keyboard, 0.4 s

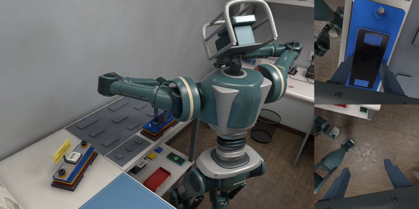R 412 661 1225, 0 100 0, 24 0 97, 69. L 32 781 1095, -1 100 0, -77 -1 64, 53. Base. Camera 849, 1 54 84, 100 -2 0

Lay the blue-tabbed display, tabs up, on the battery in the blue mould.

L> f2 x4
